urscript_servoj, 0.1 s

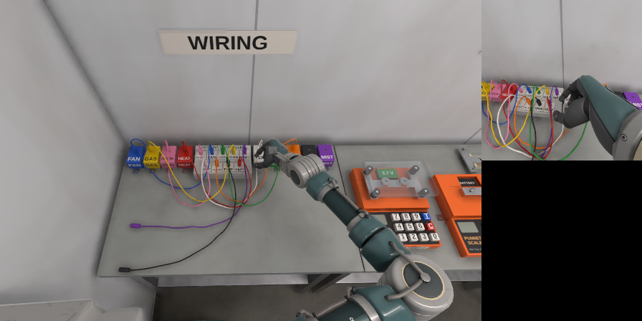R joints 86 72 -98 100 86 -27 53, 599 -246 166, 12 61 -79, 98 -19 1, 12, tips 15 28 124, 15 67 126, 6 43 74, -10 40 66, -21 39 60. Torso joints 687. Base. Camera 114 -176 910, 54 -2 -84, -2 -100 1
servoj([1.4956, 1.2607, -1.7039, 1.7483, 1.4994, -0.4750, 0.9198])
rq_move(223)
set_thumb([0.015, 0.028, 0.124])
set_index([0.015, 0.067, 0.126])
set_middle([0.006, 0.043, 0.074])
set_ring([-0.010, 0.040, 0.066])
set_little([-0.021, 0.039, 0.060])
set_torso([0.687])
set_base([0.000, 0.000, 0.0000])

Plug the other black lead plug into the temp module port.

servoj([1.4649, 1.2768, -1.7003, 1.9278, 1.1815, -0.4856, 1.2558])
rq_move(222)
set_ring([-0.010, 0.040, 0.065])
set_base([0.000, 0.000, 0.0004])
